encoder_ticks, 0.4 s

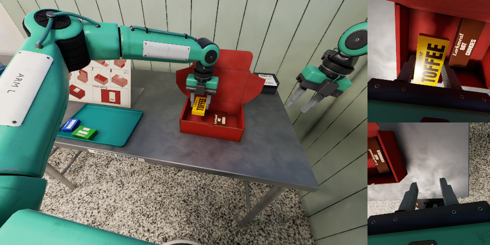R joints 114 51 -104 96 113 -84 44, 606 -269 183, 1 21 -98, -3 -98 -21, 43. L joints 110 18 -112 83 112 -78 57, 643 54 111, 0 1 -100, -3 -100 -1, 49. Torso joints 485. Base. Head 12 44. Camera 136 15 499, 70 15 -70, 21 -98 0
3341,2629,860,3137,3336,1090,2553,43,3305,2252,772,2991,3317,1159,2697,49,485,0,0,2048,2184,2548

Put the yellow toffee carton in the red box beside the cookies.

3341,2629,860,3137,3336,1090,2553,43,3300,2237,777,2976,3315,1159,2702,47,485,0,0,2048,2184,2548
